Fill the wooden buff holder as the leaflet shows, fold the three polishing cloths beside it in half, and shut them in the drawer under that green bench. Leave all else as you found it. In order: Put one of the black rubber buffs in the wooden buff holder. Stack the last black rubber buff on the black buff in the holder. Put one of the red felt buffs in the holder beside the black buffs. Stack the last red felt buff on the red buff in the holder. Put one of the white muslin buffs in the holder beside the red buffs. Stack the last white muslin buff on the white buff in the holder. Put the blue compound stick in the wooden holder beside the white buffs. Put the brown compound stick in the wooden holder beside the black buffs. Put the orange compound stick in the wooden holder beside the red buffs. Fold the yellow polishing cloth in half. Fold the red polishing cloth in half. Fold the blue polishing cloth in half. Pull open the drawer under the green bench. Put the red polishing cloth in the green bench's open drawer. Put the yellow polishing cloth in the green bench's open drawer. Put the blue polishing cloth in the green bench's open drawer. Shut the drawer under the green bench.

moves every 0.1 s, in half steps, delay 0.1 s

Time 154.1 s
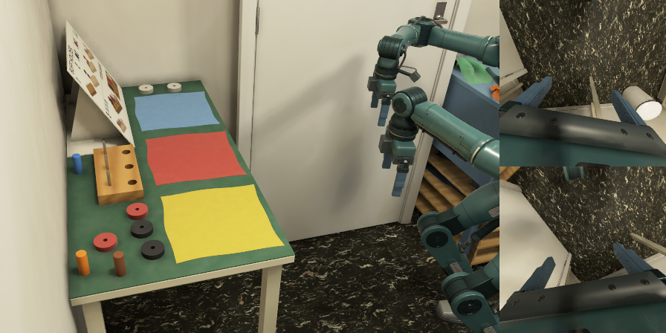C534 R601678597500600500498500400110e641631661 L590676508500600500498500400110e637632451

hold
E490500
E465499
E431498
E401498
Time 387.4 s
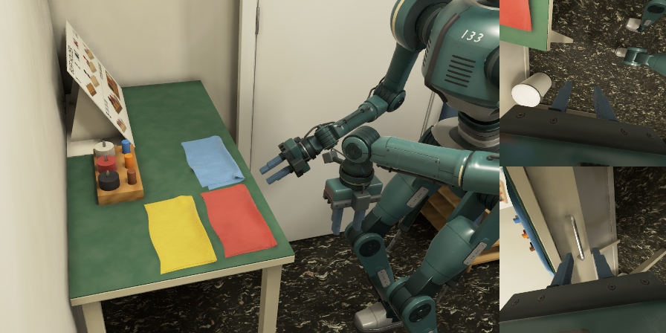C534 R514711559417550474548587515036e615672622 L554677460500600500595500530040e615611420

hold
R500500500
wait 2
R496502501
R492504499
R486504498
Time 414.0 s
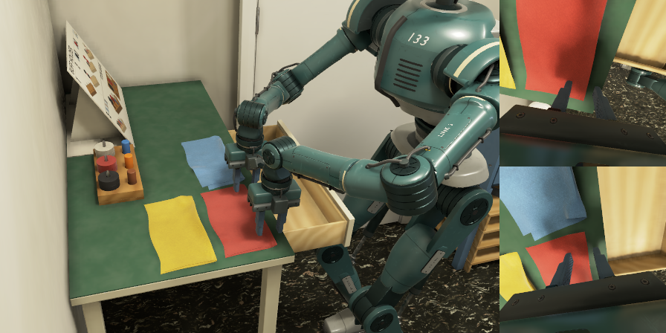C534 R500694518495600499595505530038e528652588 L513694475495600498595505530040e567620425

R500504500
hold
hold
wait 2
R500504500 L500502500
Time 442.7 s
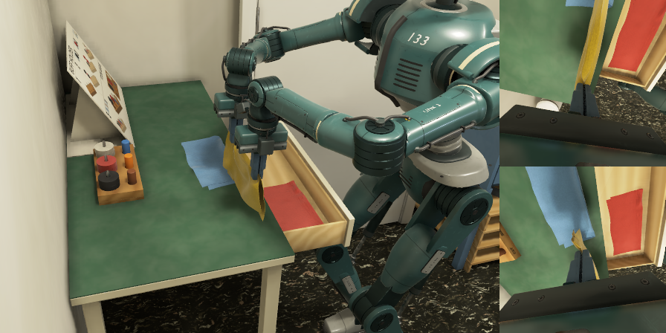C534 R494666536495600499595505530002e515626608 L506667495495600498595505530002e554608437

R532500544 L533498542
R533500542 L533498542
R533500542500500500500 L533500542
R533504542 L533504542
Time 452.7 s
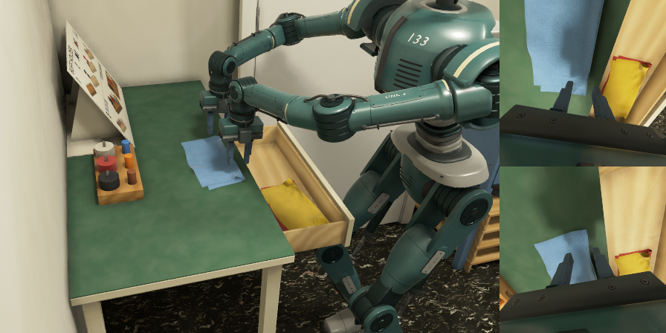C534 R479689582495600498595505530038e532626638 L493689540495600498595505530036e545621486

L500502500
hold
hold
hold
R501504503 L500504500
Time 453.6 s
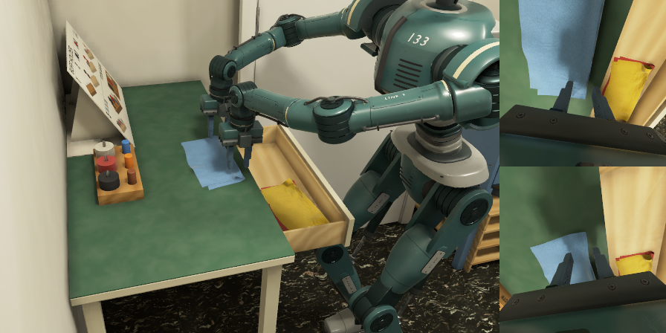C534 R479693582495600498595506530038e532627638 L493693540495600498595505530036e545623487

R502512501 L502512501
hold
L500502500
hold
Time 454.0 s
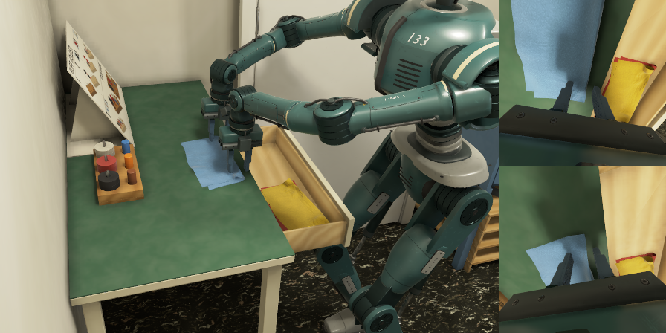C534 R480694582495600498595505530038e532627638 L493694540496600499595505530036e546624487

hold
R500502500 L500502500
R500508500 L498508499
R500514500 L498512499
R500516500 L500512500
R500514500 L500510500
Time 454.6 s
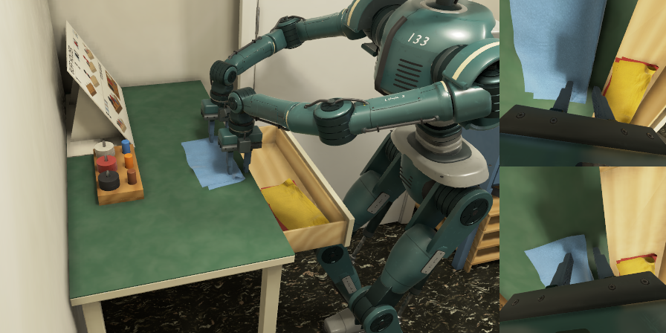C534 R480696582495600498595506530038e533628638 L493696540496600499595505530036e546625488

R500510500 L500508500
R500508500 L499508502
L499508502500502500503
hold
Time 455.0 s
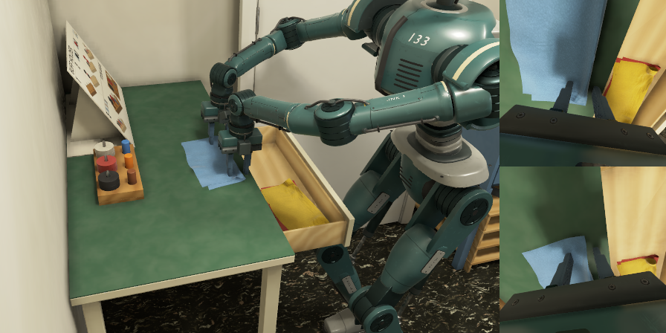C534 R480697582495600498595505530038e532629637 L493697540495600498595505530037e546625489

R500508500500500500500
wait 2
R498508499
R496508499 L499506502
R494506498500500500495 L497506501500500500494
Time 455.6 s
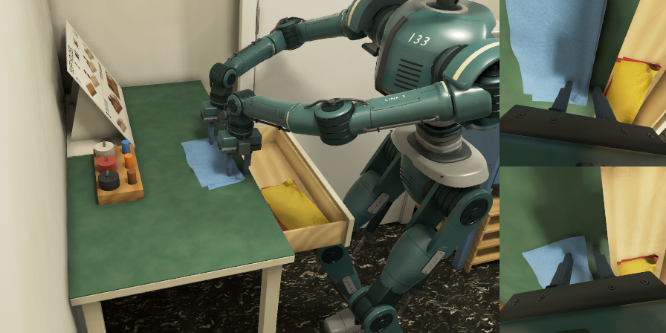C534 R479697582496600499595505530038e532629637 L493697540496600498595505529039e546625489

R492506498 L496506501
R490506497499500502495 L492506500501500503492
L490506497
R492506498499500502495 L490506497500498500495
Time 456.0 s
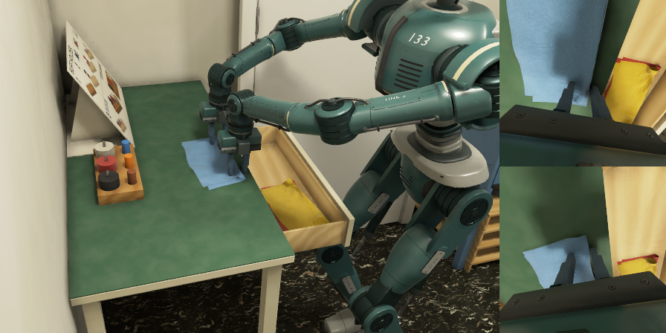C534 R479697582496600499595504530029e532629636 L493697540496600499596505529030e546625489

R490506497
R492506500499500502496 L494506498500500500496
R492506500 L493506496
R494506500500500500496 L493506496500500500495
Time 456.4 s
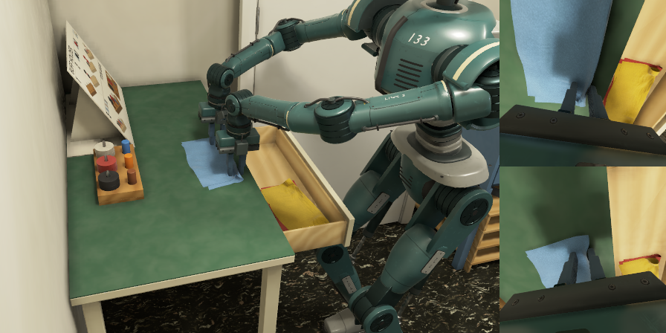C534 R478697582495600499595505530021e531629636 L491697540496600499595505530021e546625491

R492506498 L492506498
R492506498500500500495 L492506498500500500496
R488506498 L489506495
R490506499500500500495 L491506495500500500495
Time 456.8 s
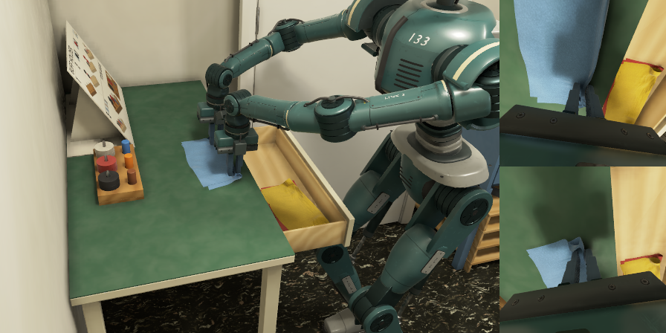C534 R476697581495600499595505530012e530629635 L490697540496600499595505529012e546624492

L493506496
R496508499500500500497 L495506494500500500497
L495506494
R500510500 L495508494500498500497
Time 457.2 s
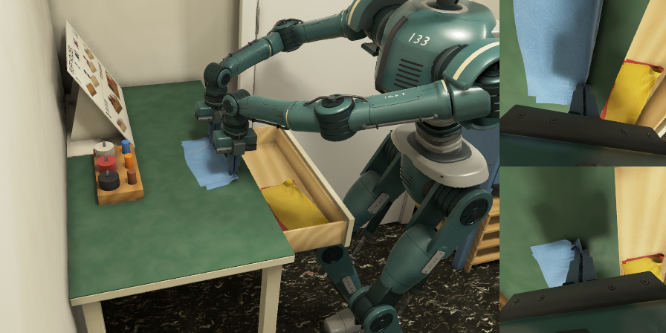C534 R475697581495600499595505530002e530630634 L490697540496600499596504529002e546624492

R501506503500500500497
L495506494497500501500
R501508503
hold
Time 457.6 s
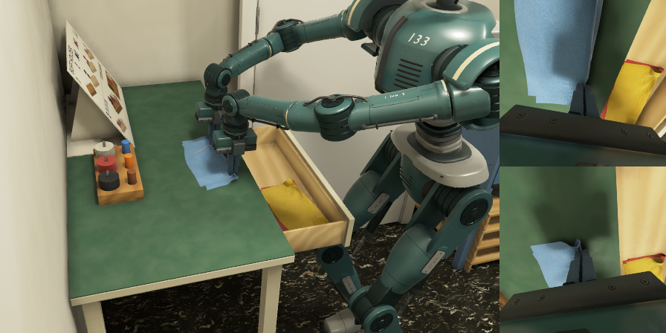C534 R475697581494600498595506530002e530630635 L490697540495600499595505529002e547624492

hold
hold
R501510503
L497508495
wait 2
R501504503 L497502495
R501500503 L497498495
R502492501 L499490496
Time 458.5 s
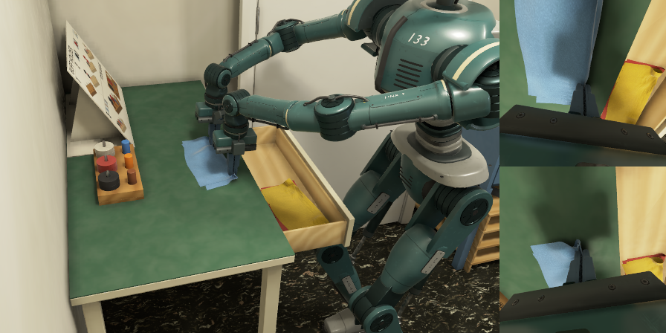C534 R475697581495600498595506530002e530629635 L489697540495600499595505529002e546624492

R504482501 L501480496
R503474503503500499500 L501474498
R501470503 L500470500
R502464501 L503464499
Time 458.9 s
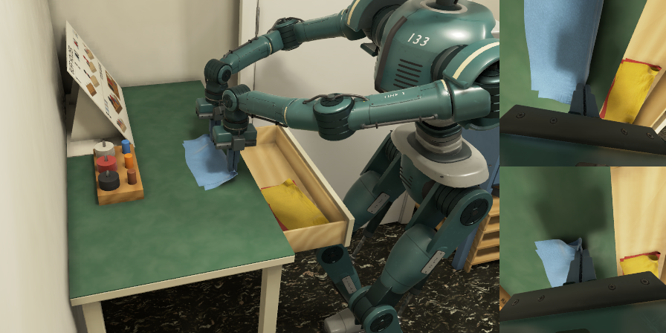C534 R476692581495600499595505530002e530628635 L489692540495600499595505529002e545622489

R503460499 L503460497498498499500
R503458497 L504458495
R503458499 L503460497
R501458498 L501460496
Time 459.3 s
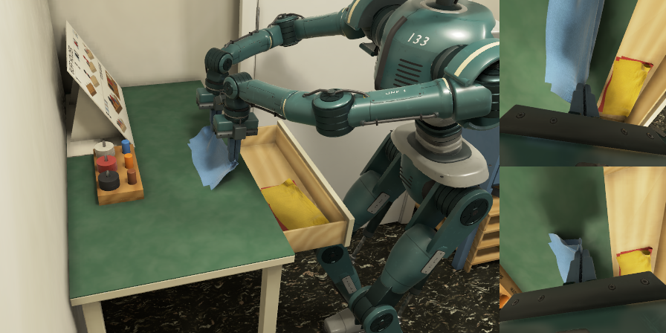C534 R477683580495600499595505530002e530625637 L490683539495600498595505530002e544618486

R501458496 L501458496
R503458497 L501458496
R503460499 L503460497
R503464499 L503466497
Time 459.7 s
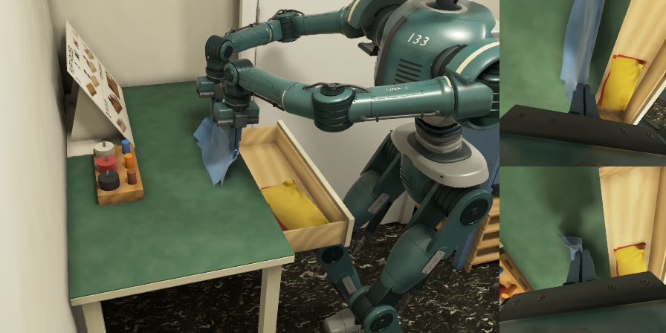C534 R477674580495600499595505530002e529622637 L490674538495600498595505530002e542613483

R501470498 L501470496
R501476498 L501476496
R501482498 L501482498
R501486498 L501488498
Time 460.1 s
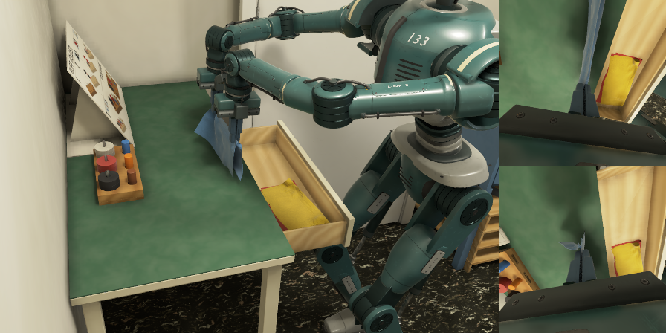C534 R477668579495600499595505530002e528621637 L490668538495600498595505530002e542610482

R500490500 L501492498
hold
hold
L500500500
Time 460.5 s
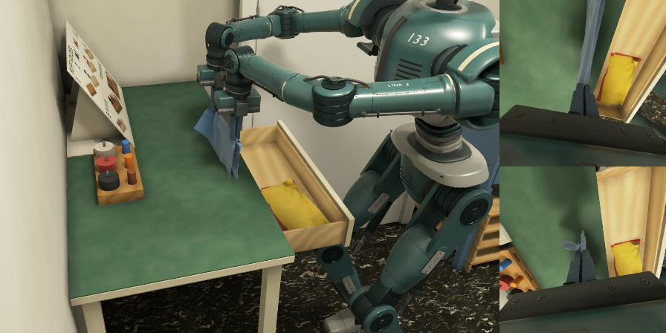C534 R477667579495600499595505530002e528620637 L491667538495600498595505530002e542610482

hold
hold
hold
hold
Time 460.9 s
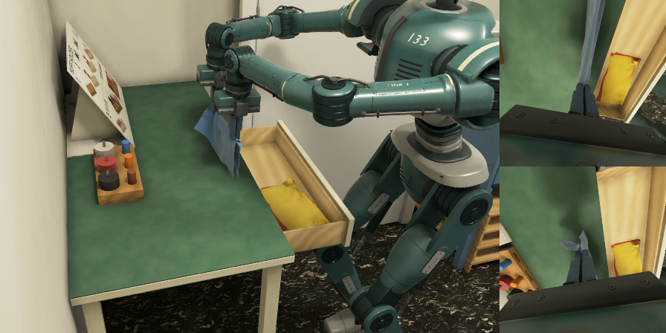C534 R477667579495600499595505530002e528620637 L490667538495600498595505530002e542610482

hold
hold
hold
hold
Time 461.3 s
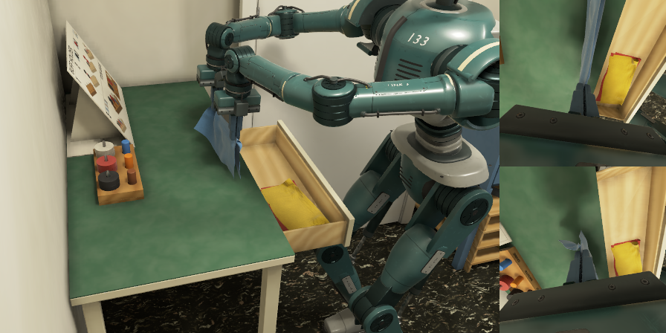C534 R477667579495600499595505530002e528620637 L490667538495600498595505530002e542610482

hold
hold
hold
hold
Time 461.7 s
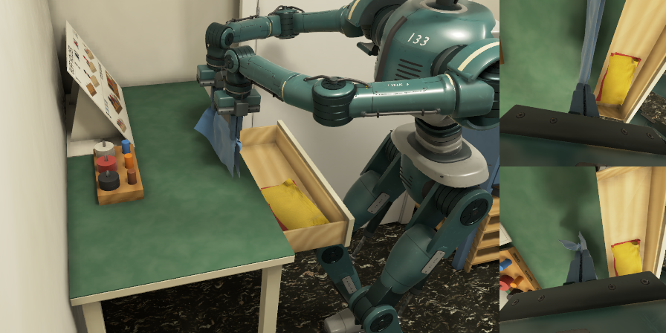C534 R477667579495600499595505530002e528620637 L490667538495600498595505530002e542610482

hold
hold
hold
hold
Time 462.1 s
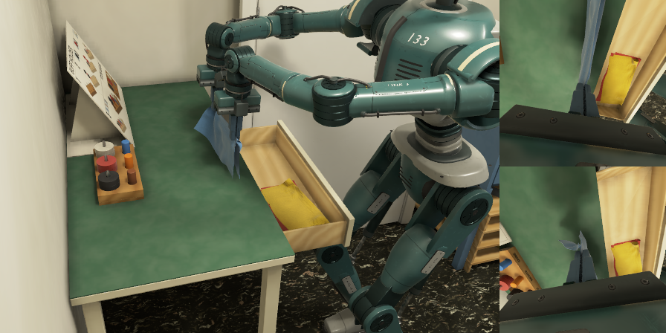C534 R477667579495600499595505530002e528620637 L490667538495600498595505530002e542610482

R502500501
R505500497 L504500495
R508500494 L509500492
R512500489 L514500488
R516500484 L517500484
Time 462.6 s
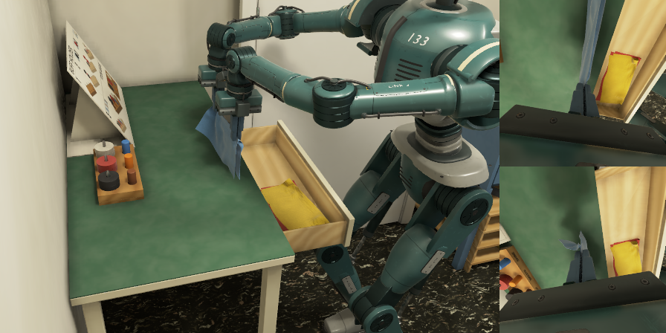C534 R479667578495600499595505530002e528621637 L492667536495600498595505530002e542610479

R521498481 L521500479
R526498479 L524500476
R529498474498500499500 L530498472
R532500470 L533498468
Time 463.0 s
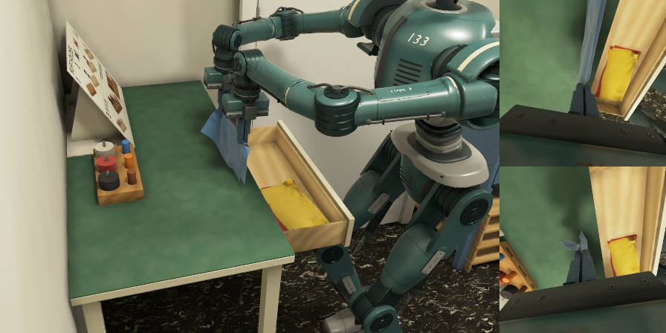C534 R484667573495600499595505530002e528621636 L497667532495600498595505530002e542611471

R535498469 L535498467
R537498470 L535500467
R537498470 L535500467500502500500
R535500467 L535500467
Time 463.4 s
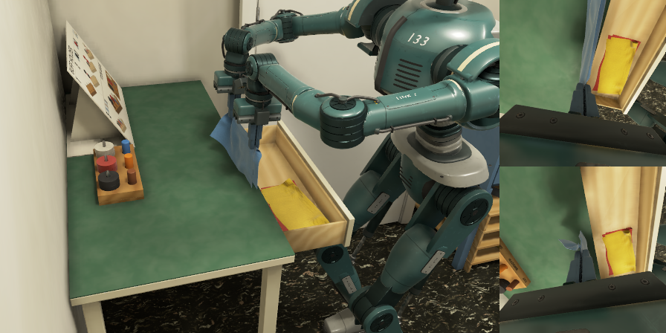C534 R492666566495600498595505530002e527623634 L505666525494600499595506530002e544611460

R535500469 L535500467
R537502470e490502484 L535500469
R536506471 L535504469
R534510473 L534512473
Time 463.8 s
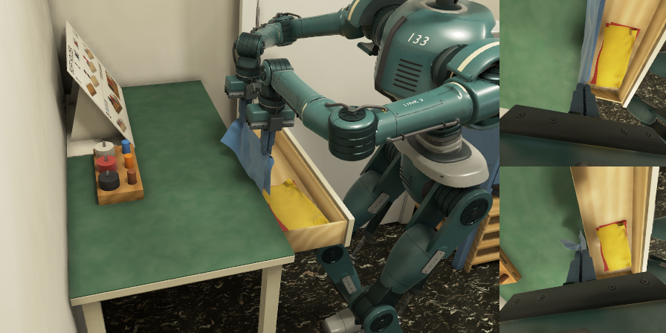C534 R500667560495600498595505530002e525624631 L512667518494600499595506529002e547612451

R531522480 L531524480
R527534487 L527532487
R518542495 L518540495
R512544502 L513544500
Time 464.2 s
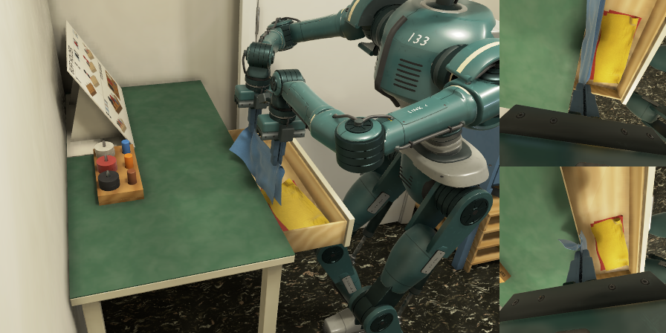C534 R505673556495600498595505530002e526628630 L518673515495600498595506530002e550615447

R507546504 L508546502
R505546504 L506546502
R503546503 L504546501
R502546501 L502546501
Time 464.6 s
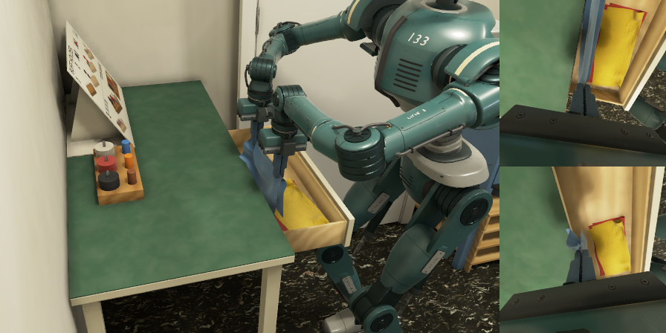C534 R507683557496600498595505530002e528631631 L519683516495600498595506529002e551620448

R500540500 L500540500
R500534500 L500534500
R500526500 L500526500
R500522500 L500520500
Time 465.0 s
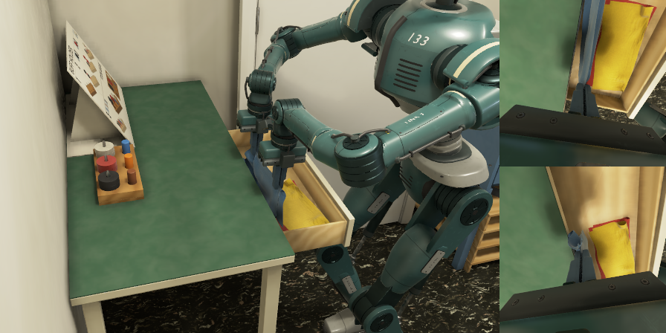C534 R507691557496600498595505530002e530634630 L520691516495600498595505529002e552624449

R500514500 L500514500
R500510500 L500510500
hold
hold
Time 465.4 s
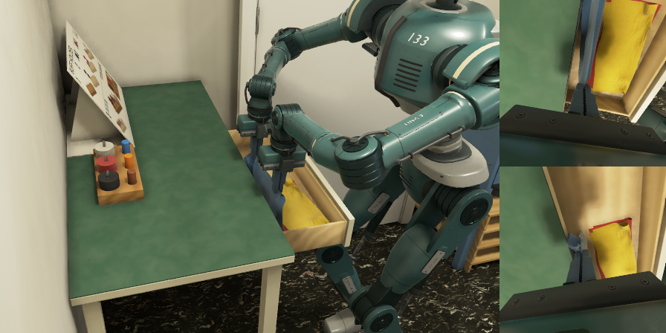C534 R507693557495600498595505530002e530635630 L519693516495600498595506529002e552625449

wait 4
R502502501 L503504499
R503506503 L504506499
R507510504 L508510502
R511512504502500501500 L511512504
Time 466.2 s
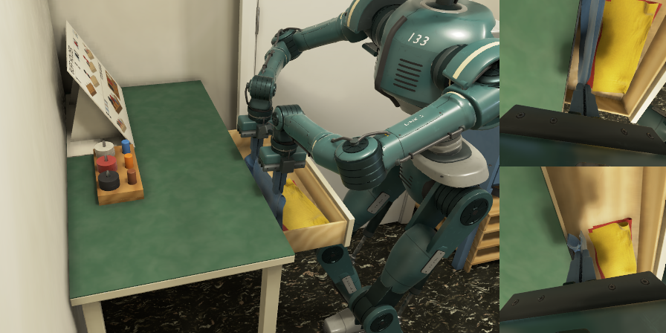C534 R507694557496600498595505530002e531635631 L520694516495600498595506529002e552626449

R513514504 L513514504501500498500
R515516505 L515516505
R518520508 L519520506e508520500
R522522509 L525522508
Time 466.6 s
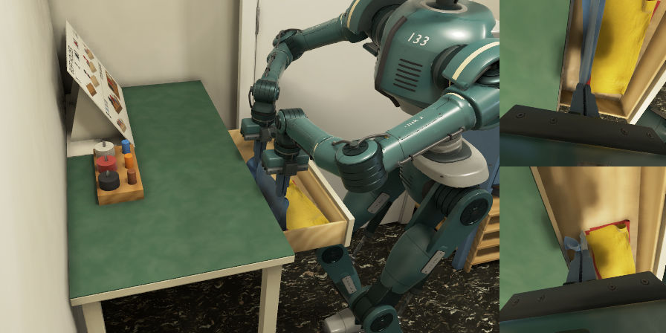C534 R510697558495600499595505530002e532636632 L523697517495600499595505530002e553629450

R524522510 L525520506
R525522508 L525520506
R525520508 L525522508500498500500
R524520510 L527520508
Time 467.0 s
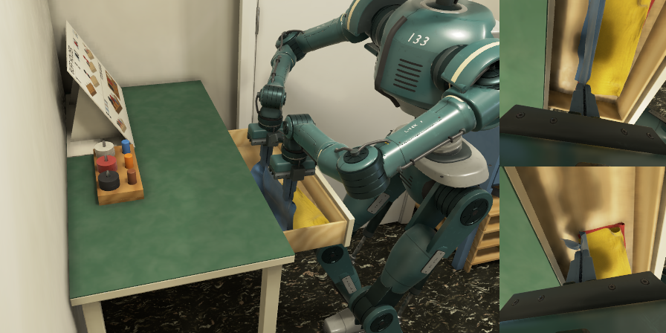C534 R516702560495600498595505530002e535638634 L528702518495600499595505530002e555632450

R524522510 L527520508
R525522508 L525520506
R527520508 L525520508
R526520510 L527520508
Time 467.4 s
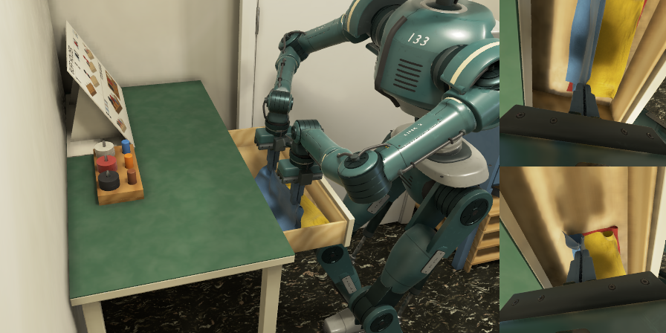C534 R521707561495600498595505530002e537639635 L534706520495600499595505530002e556635451

R524522510 L527520508
R524520510 L525520508
R525520508 L527522506
R525520508 L527522506
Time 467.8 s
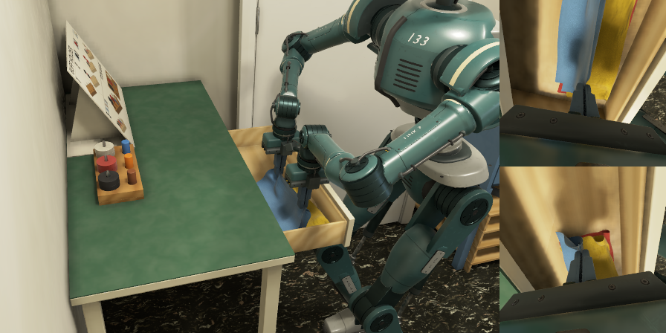C534 R527711563495600498595505530002e540640637 L540711522495600499595505530002e557638452

R527522508 L525520508
R524520510 L525520508
R520518508 L523518507
R517514507 L519514506
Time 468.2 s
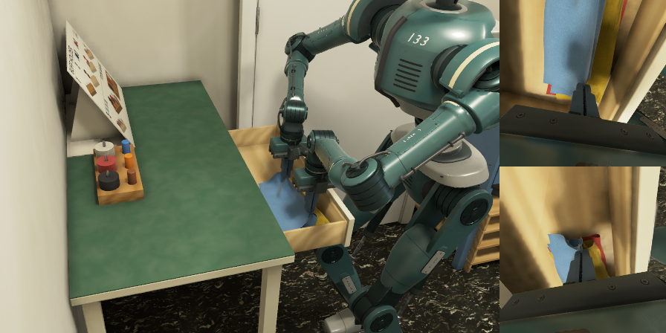C534 R532715565495600498595505530002e543641638 L545715524495600499595505530002e559642453

R515512507 L516512503
R513510504 L512510502
R508508502501500503500 L508506500
R504504501 L506504502
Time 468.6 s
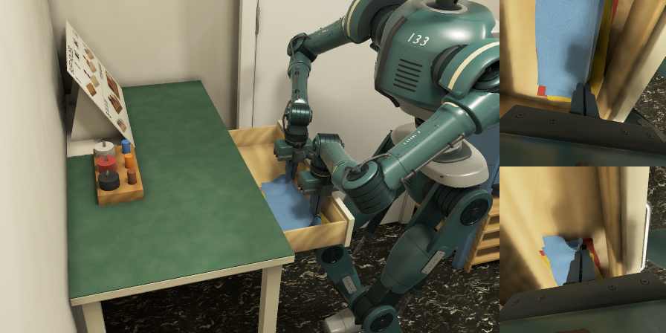C534 R535718566495600498595505530002e544642639 L548718525495600499595505530002e560643454

hold
hold
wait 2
R499500502500500500514 L501500498500500500514
hold
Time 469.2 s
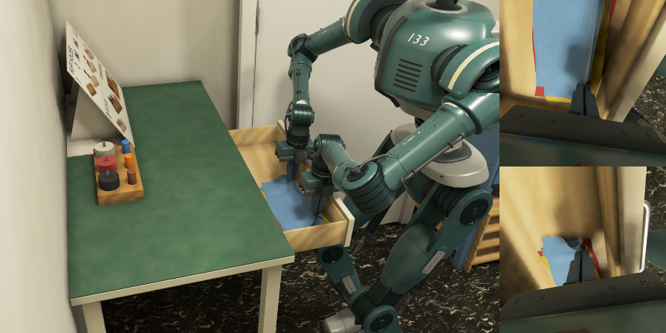C534 R535718566494600499595506530002e544642639 L549718525495600499595505530002e560643454

hold
hold
hold
hold
R501496498 L500494500
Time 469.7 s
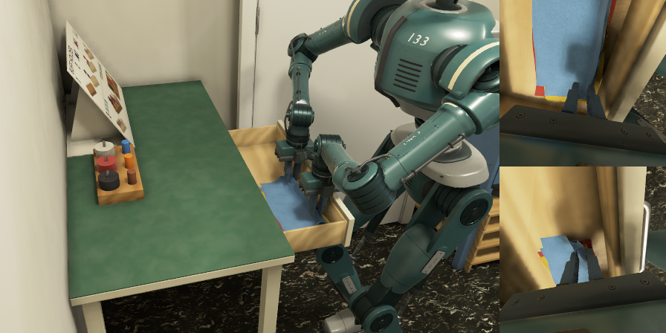C534 R535718566494600499595506530016e544642639 L549718525495600499595505530016e560643454

R501488498 L500488500
R500480500 L498480499
R502474501 L500474500
R500466500501500498500 L499466502
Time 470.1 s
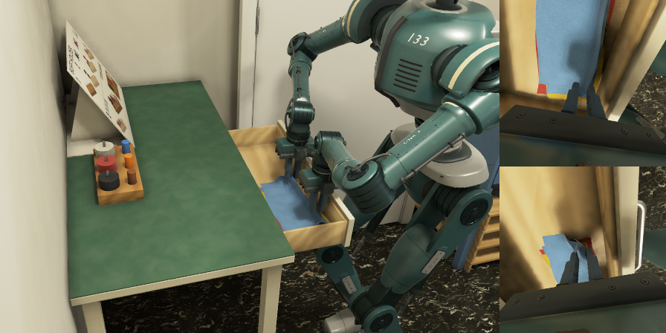C534 R536714566494600499595506530016e544640640 L549714525495600499595505530016e559642453

R501460498 L498460499
R501454498 L498454499
R499448497 L496448499
R496444499 L496446499498502499500
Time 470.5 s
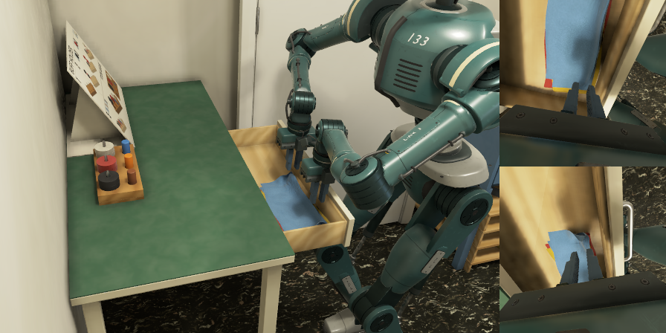C534 R535704566495600499595505530016e542637641 L548704525495600499595505530016e557638452

R496444499 L496446499
R492444498 L494444498
R492448498 L494446498
R494454498e485478502 L494454498
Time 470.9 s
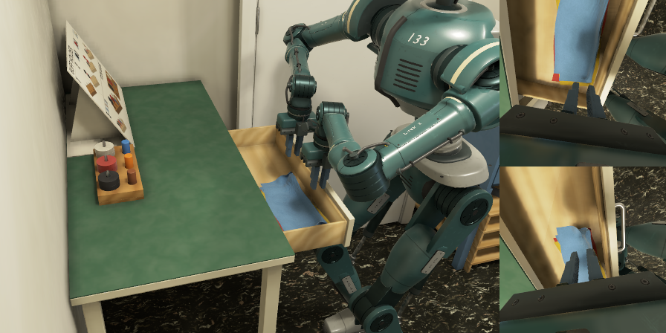C534 R534692565495600499595505530016e540634641 L547692524495600498595505529016e554632451

R496460499e485480500 L494462498
R496468499e492490500 L496470499
R497476497498500499500e496494501 L496474499
R497482497 L498482499
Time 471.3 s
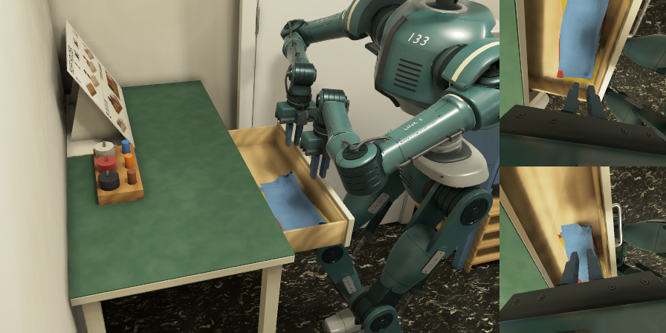C534 R533685565495600498595505530016e538631641 L546685524495600498595505530016e553629450

R498488499 L500490500
L498494499
hold
hold
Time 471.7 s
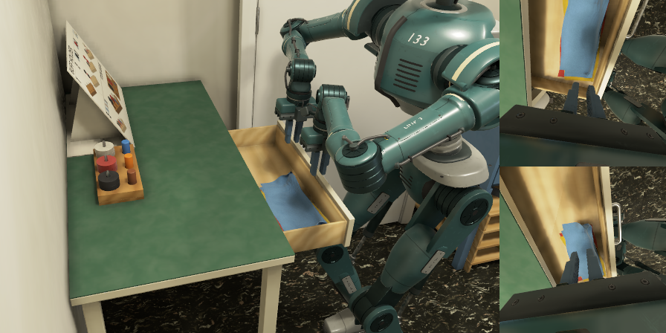C534 R533684565495600498595505530016e537630641 L546683524495600498595505530016e552628450

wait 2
R500504500
R497510501501500498497
R495518503
R495524503501500498497
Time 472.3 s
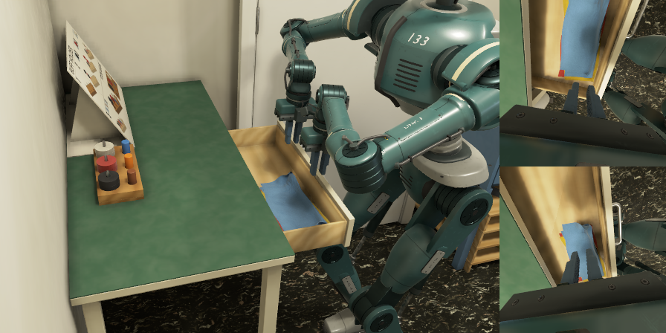C534 R533685565496600498595504530013e538631641 L546684524495600498595505530016e552628450

R494528505
R492532504501500498497
R492540506503500497500
R490544505501500496497
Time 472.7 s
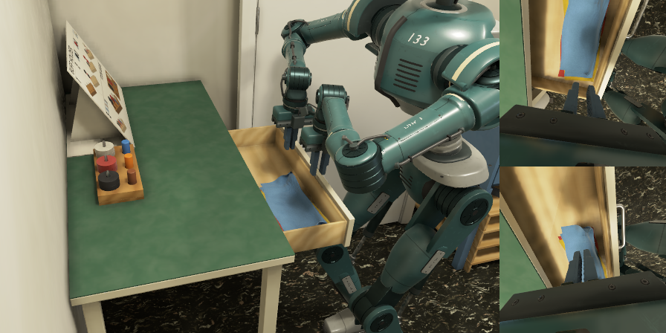C534 R531692566497600499595503530004e539632641 L546684524495600498595505530016e552628450

R490546505501500496500
R492548506501500496500
R492548504501500496500
R493546502501500496500
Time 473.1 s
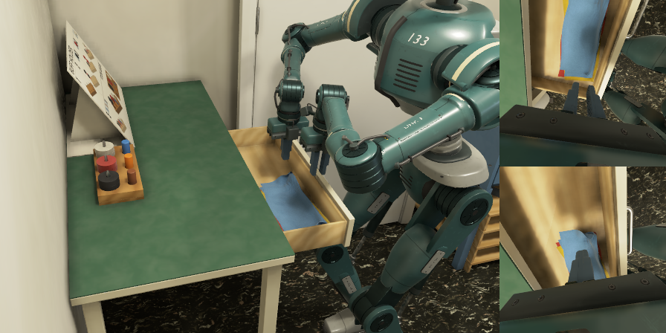C534 R529702567501600500595499530000e540635640 L546684524495600498595505530016e552628450

R497540501501500496500
R499534502501500496500
R498528499501500496500
R498522499
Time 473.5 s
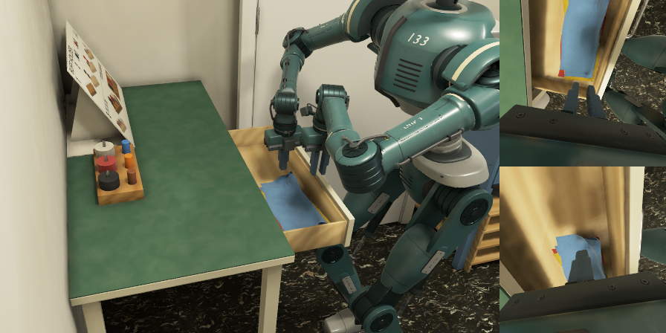C534 R529710568504600501595496530000e540638638 L546684524495600498595505530016e552628450

R500514500501500498500
R500508500
R500504500
hold
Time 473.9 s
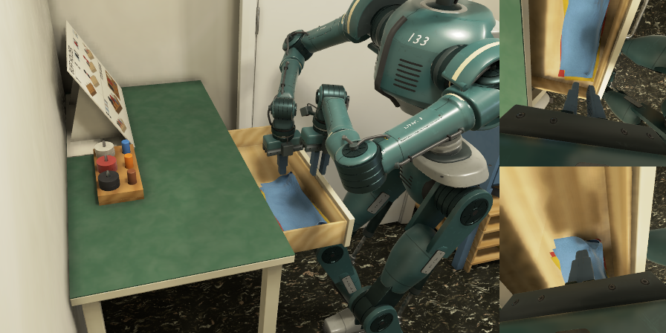C534 R529713567505600502595495530000e540639638 L546684524495600498595505530016e552628450

hold
hold
R500502500
R499504502
R501504503
